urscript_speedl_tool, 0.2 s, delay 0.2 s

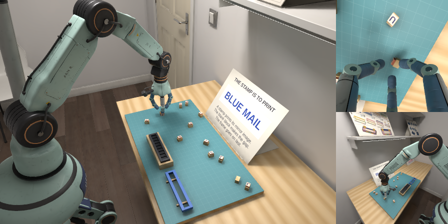R -52 686 956, -1 100 0, -12 0 99, 32, tips 0 -24 146, 21 12 146, -21 12 146. Base. Camera 755, -2 60 80, 100 3 0

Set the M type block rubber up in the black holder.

speedl(in_tool([0.001, 0.001, 0.003, 0.00, 0.00, 0.00]), a=5)
rq_move(198)
set_thumb([0.000, 0.000, 0.000])
set_index([0.000, 0.000, 0.000])
set_middle([0.000, 0.000, 0.000])
set_base([0.000, 0.000, 0.00])
